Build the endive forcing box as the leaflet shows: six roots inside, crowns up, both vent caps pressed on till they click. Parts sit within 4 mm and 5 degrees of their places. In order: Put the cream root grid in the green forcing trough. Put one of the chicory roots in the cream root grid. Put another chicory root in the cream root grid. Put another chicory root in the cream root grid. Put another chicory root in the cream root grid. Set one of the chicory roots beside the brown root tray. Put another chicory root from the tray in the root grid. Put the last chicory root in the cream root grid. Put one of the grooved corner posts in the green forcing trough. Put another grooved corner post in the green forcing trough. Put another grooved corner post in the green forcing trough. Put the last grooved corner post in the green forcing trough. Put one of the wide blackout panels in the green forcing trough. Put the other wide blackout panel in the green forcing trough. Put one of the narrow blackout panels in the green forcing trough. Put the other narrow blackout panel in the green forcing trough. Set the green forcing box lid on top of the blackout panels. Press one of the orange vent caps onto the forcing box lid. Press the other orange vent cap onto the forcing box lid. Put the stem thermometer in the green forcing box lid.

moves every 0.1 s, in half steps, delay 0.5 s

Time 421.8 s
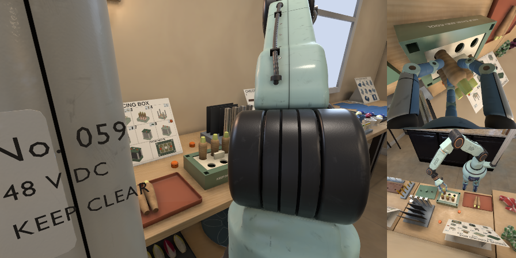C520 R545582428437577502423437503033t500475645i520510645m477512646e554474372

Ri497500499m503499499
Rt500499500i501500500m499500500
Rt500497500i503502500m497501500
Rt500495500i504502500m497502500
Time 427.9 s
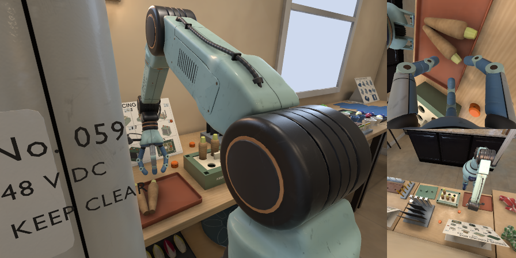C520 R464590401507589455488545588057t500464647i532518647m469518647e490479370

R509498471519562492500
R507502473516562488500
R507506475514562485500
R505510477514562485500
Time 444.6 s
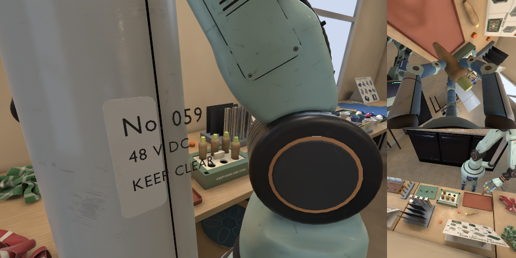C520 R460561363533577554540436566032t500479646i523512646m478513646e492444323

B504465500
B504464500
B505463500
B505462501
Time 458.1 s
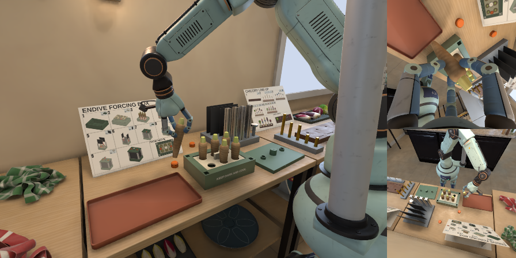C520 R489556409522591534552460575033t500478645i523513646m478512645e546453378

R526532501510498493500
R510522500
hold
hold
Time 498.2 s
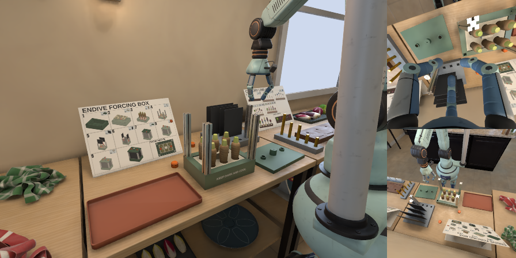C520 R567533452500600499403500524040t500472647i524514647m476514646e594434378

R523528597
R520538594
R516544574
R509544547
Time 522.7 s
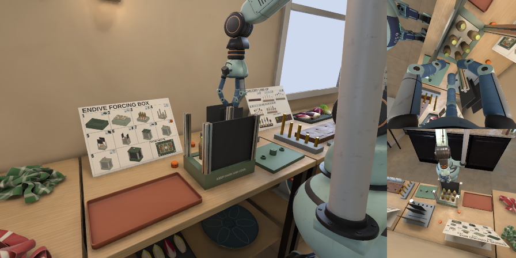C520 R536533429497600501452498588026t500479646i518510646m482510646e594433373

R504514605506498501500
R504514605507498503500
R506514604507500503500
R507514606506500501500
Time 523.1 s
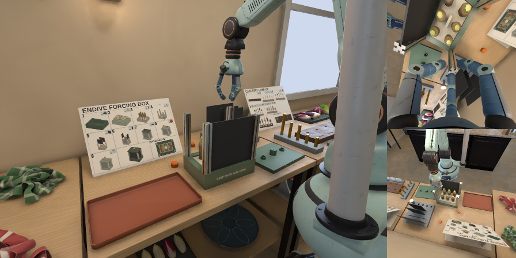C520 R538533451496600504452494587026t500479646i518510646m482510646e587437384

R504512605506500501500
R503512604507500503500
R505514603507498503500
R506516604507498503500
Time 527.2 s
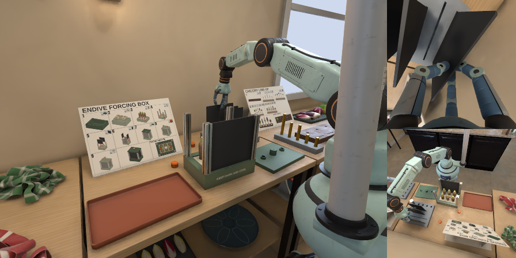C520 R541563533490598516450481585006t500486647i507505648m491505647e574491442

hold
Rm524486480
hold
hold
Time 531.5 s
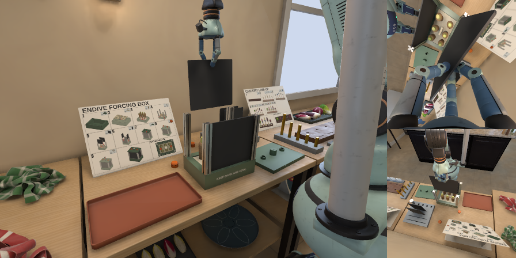C520 R517500444500600500452500588000t500489646i505503646m494503645e580438385

R500502500502500503500
R500502500501500502500
hold
hold
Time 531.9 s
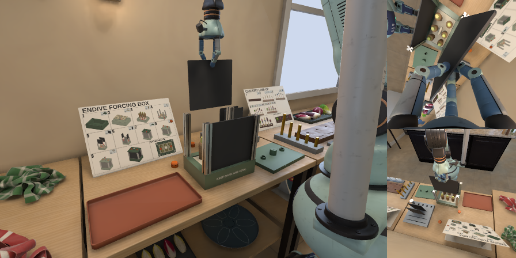C520 R517500445498600502452497588000t500489646i505503646m494503645e582437384

R498500501
R498502501500498500500
R497506502
R497508502
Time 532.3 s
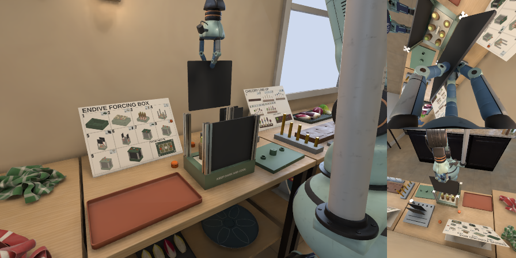C520 R517501445496600504452495588000t500489646i505503646m494503645e583437383

R498510501
R500510500
R501508502
R501506502
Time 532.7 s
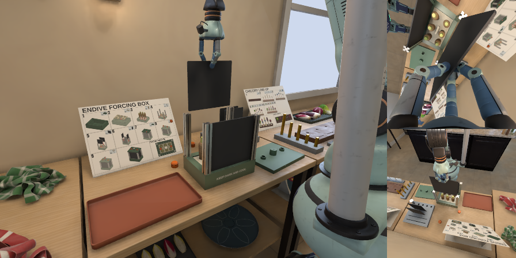C520 R517501445496600504452494587000t500489646i505503646m494503645e583437383

R500504500
hold
hold
hold
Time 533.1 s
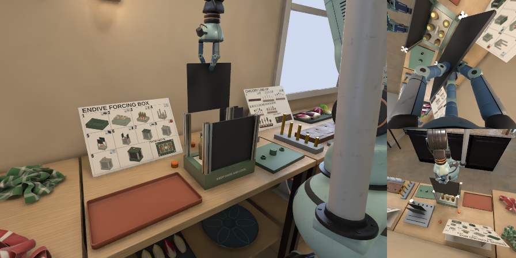C520 R516503445496600504451494587000t500489646i505503646m494503645e582437384

R502514499
R502532499
R502554499
R499570498
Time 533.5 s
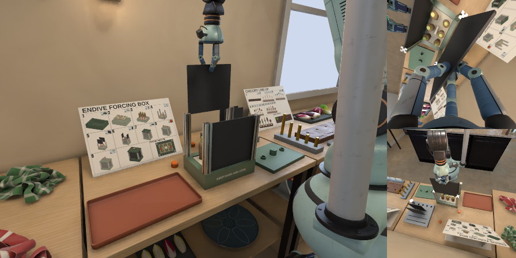C520 R516504445496600504451494587000t500489646i505503646m494503645e582437384

R499578498
R502578499
R502578499
R502578499
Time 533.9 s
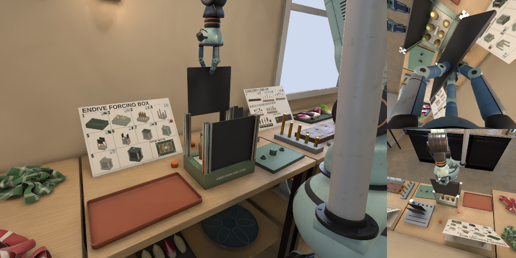C520 R517509445496600504451494587000t500489646i505503646m494503645e582438384

R500578500
R500576500
R502566499
R502552499
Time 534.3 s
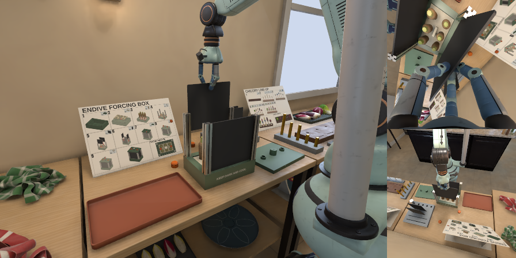C520 R517524445496600504451495587000t500489646i505503646m494503645e580438386

R500532500
R500518500
R500506500
hold
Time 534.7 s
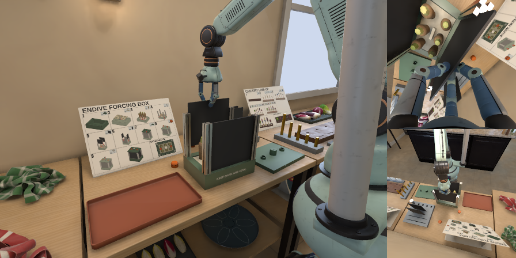C520 R517543445497600504451495587000t500489646i504503646m494503645e575442390

hold
Rt500510495i486492491m513493492
Rt500501500i499500500m501500500
R500500500t500498500i502501500m498501500
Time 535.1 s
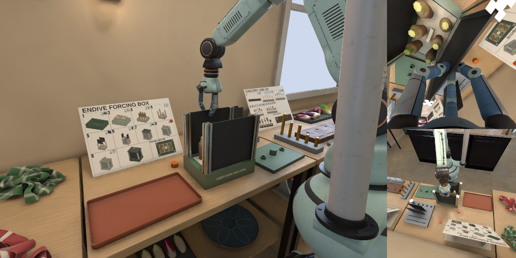C520 R517550445496600504451495587000t500489646i504503646m494503645e574443392

Rt500496499i503502499m497502499
Ri503501499m497501499
hold
Ri506503500m496502500
Rt500501501m497502501
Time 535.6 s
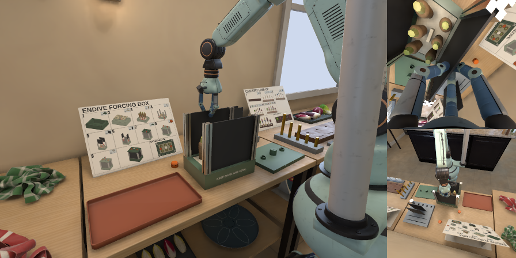C520 R517550445496600504451494587003t500487647i506504647m493504646e574443392

R500490500t500500501i506503500m496503501
R500474500t500499501m497502501
R504456502t500495501i506503501m494504501
R509442509t500495500
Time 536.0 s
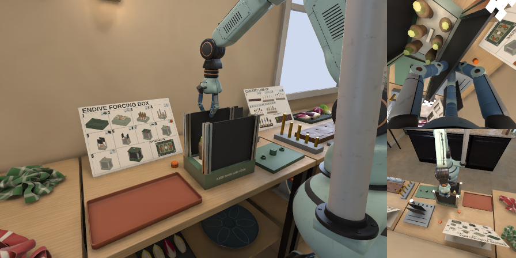C520 R517550445496600504451494587009t500484645i508505646m490505645e574443392

R521442529499498498500m496502500
R539456558i501501500
R551474579499500498500
R556492588498500497500
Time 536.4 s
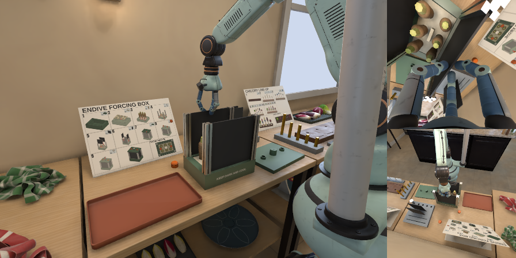C520 R517546445496600504451494587016t500484646i514508646m486508646e574442391

R558504591
R557512590499500498500
R558516589499500498500
R557518587499498498500
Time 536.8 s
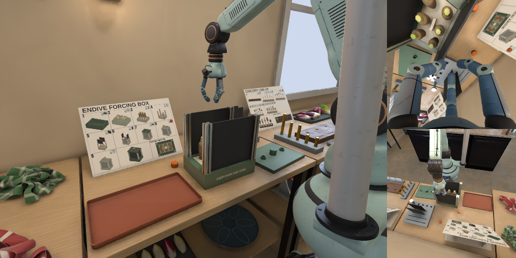C520 R525535456497600504451495587026t500479646i518510647m482510647e578441392

R556522588
R555524586500500497500
R556532585500500497500
R553542580499500498500
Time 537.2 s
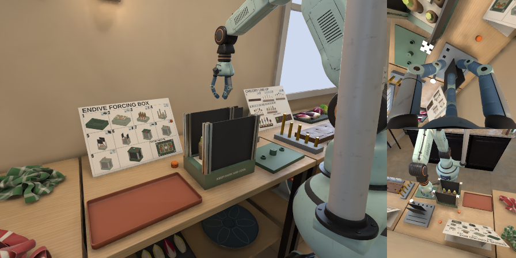C520 R535536473498600502450498587026t500479646i518510647m482510647e578445400

R542546566
R531548547
R517540527502498499500
R507526510
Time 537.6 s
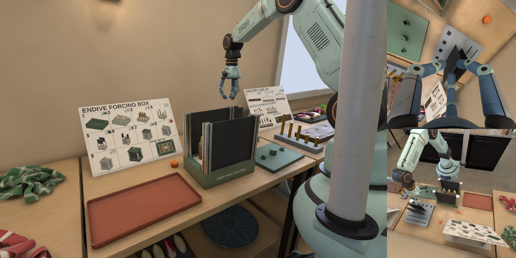C520 R549542495499600500450499586026t500479646i518510647m482510647e579455417

R501514502
hold
hold
hold
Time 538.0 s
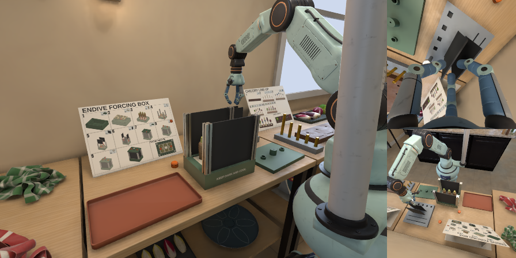C520 R556552506500600499449500586026t500479646i518510647m482510647e580464427

R499512506
R497528510
R497540510
R496542508
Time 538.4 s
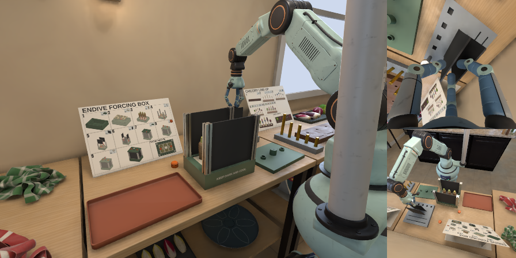C520 R557554506500600500449500586026t500479646i518510647m482510647e580465427

R498532504
R500518500
R500508500
R500502500
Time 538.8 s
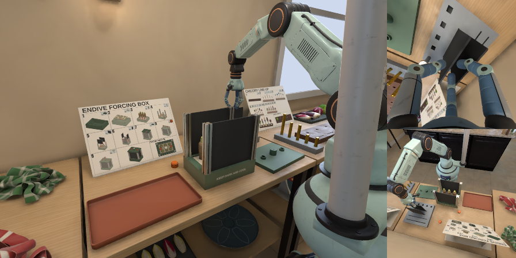C520 R556559508500600500449500586026t500479646i518510647m482510647e580468429

hold
Rt500504500i495497500m504498500
hold
Rt500505500m504498500
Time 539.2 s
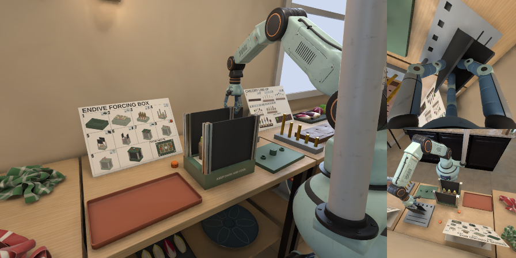C520 R556564508500600500449500586026t500479646i518510647m482510647e579470431

Rt500505500i495497500m504497500
Rt500504500i495497500m504497500
Rt500504500i495497500m504497500
Rt500505500i495497500m505498500
Ri495497499m505498500
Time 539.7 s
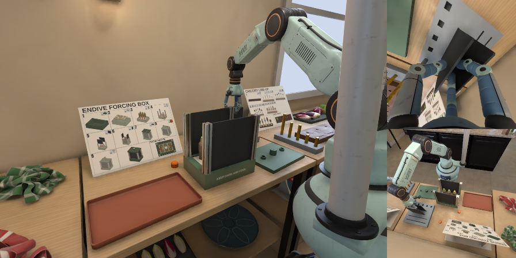C520 R556564508500600500449500586020t500482646i515509647m484509647e579470431

Rt500499500i499499499m505497500
Rm505496500
Rt500503499i497498499m502498499
Rt500512495i488492493m511493492
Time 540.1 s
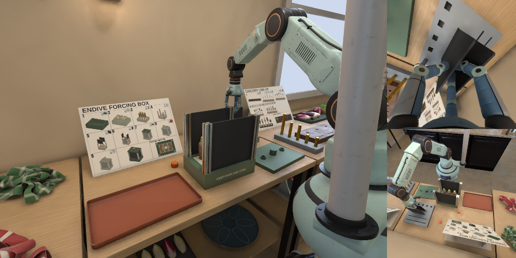C520 R556564508500600500449500586009t500487647i510506647m489506647e579470431

Rt500519490i478487485m520488484
Rt500523486i474484478m525485478
Rt500522487i475485479
Rm524485480
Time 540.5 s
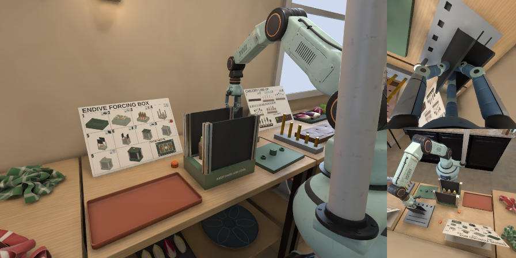C520 R556564508500600500449500586005t500486647i508505647m493504648e579470431

hold
hold
R500482500
R500462500
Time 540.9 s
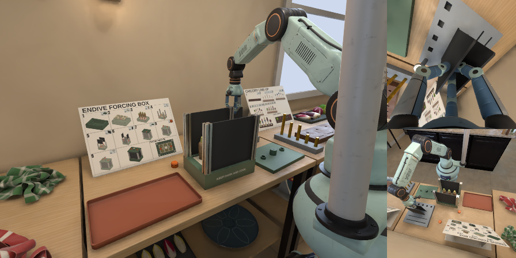C520 R556564508500600500449500586000t500490646i505504646m494504646e579470431

R500440500
R500424500
R500416500
R500414500
R500414500499504498500
R497416495500508500500
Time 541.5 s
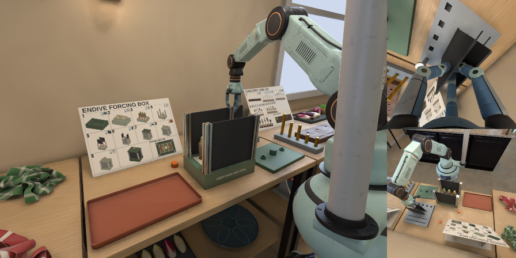C520 R556558508500600500449500586000t500490646i505504646m495504646e580467429

R485418476500520500500
R476418456500532500500
R466424438500538500500
R458430431500540500500
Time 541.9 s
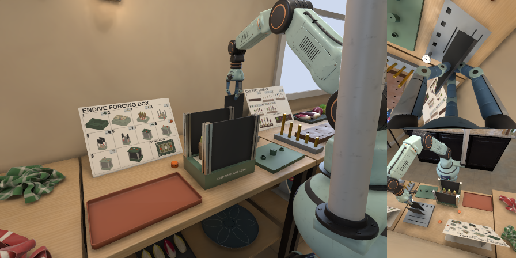C520 R556542508500600500449500586000t500490646i505504646m494504646e581464426

R456436428497542500500
R453440428497542500500
R450446427500544500500
R450448423500544500500
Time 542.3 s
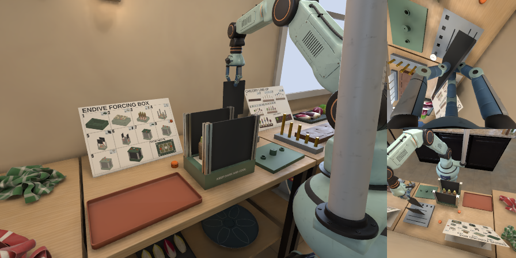C520 R552522501500600500465500594000t500490646i505504646m494504646e580456418

R452454419498542501500
R452460419498540501500
R451464414500538500500
R452470412500534500500
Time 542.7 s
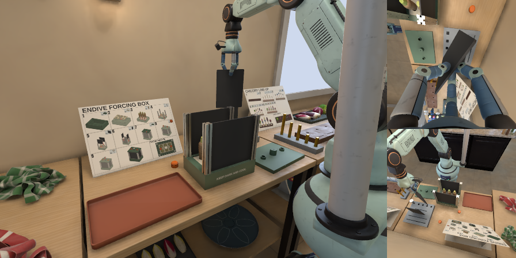C520 R544510487500600500492500600000t500490646i505504646m494504646e579449409

R453474411498532501500
R455478409498532501500
R455482409500532500500
R451484407500532500500
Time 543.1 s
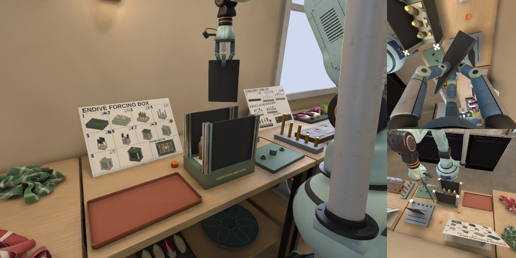C520 R533499470500600500524500597000t500490646i505504646m494504646e580443397

R449490408498532501500
R449498408498534501500
R447506412498538501500
R446518418498540501500
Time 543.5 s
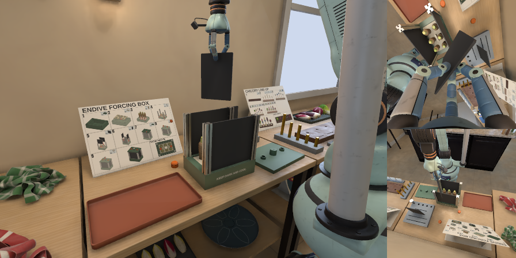C520 R522493448500600501551499586000t500490646i505504646m494504646e582438384

R456530438498538501500
R470536462498532501500
R486530483498520501500
R497518495500510500500
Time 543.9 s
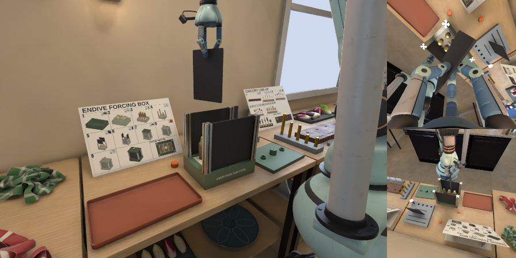C520 R511492427500600501570499571000t500490646i505504646m494504646e582436379

R500508500500504500500
R500502500
hold
hold
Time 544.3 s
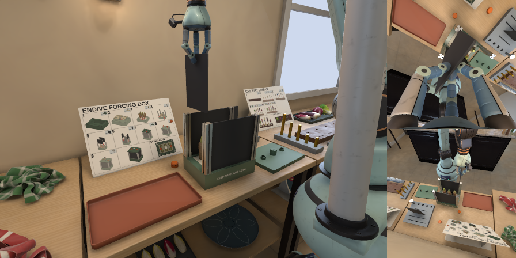C520 R503497416500600500585500552000t500490646i505504646m494504646e580436378

R502500499
R503502498
R502504496501498502500
R503504493
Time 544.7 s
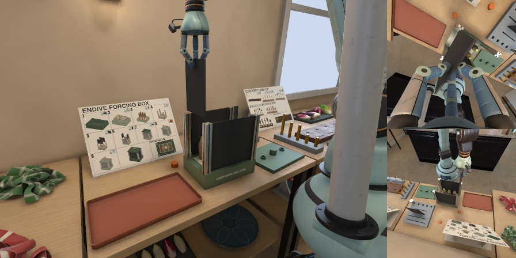C520 R502500415500600500588500548000t500490646i505504646m494504646e580436378

R504504495
R502504496
hold
hold
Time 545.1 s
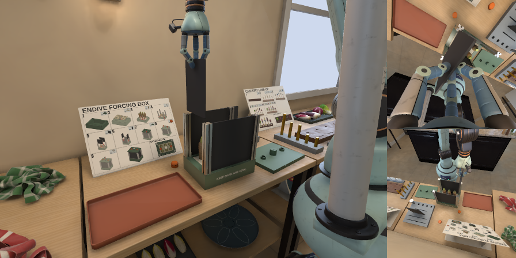C520 R503500415500600500588500548000t500490646i505504646m494504646e581436377

hold
R501500502
R501504502503500500500
R501506502
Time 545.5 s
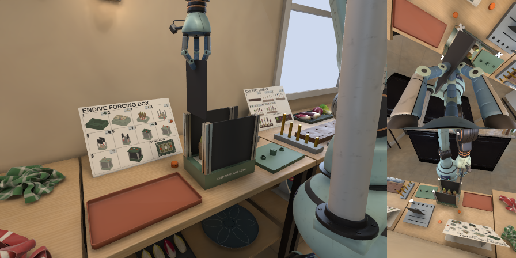C520 R503501414499600500587500549000t500490646i505504646m494504646e582436377

R502508499501498502500
R502510499
R500508500
R500506500
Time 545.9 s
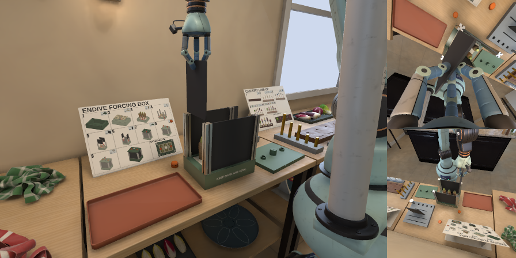C520 R503501414499600501587500549000t500490646i505504646m494504646e582436377

R500506500
R500506500
hold
hold
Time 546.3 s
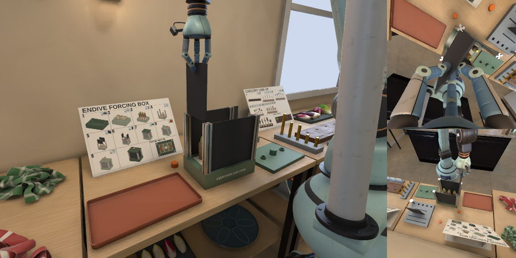C520 R503503414499600502587500550000t500490646i505504646m494504646e583436377

hold
R500514500
R500530500
R500552500
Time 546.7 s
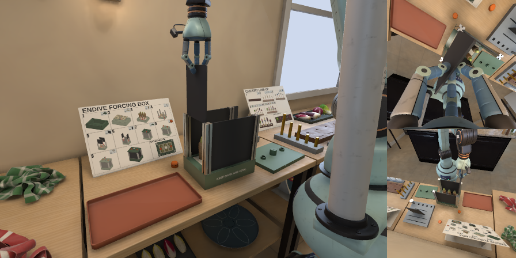C520 R503505414498600502587500550000t500490646i505504646m494504646e582436377

R500570500
R500578500
R502578499
R502576499
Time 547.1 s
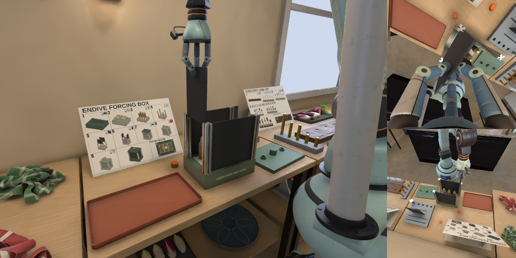C520 R503508414499600502587500550000t500490646i505504646m494504646e582436377

R500578500
R500580500
R500576500
R500566500
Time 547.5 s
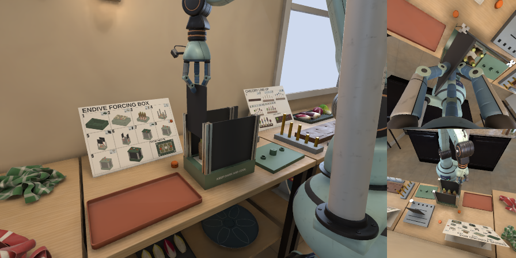C520 R503524414499600502587500549000t500490646i505504646m494504646e579437378

R502552499
R502534499
R500518500
R500506500
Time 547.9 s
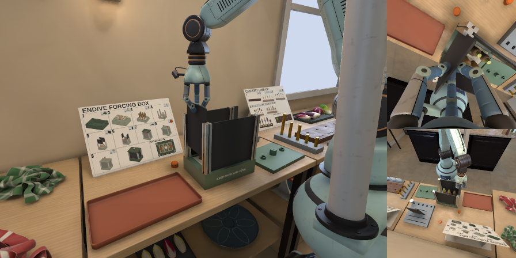C520 R503542414499600502587500549000t500490646i505504646m494504646e574439381

hold
R500500500
hold
Rt500516491i481488486m518489486
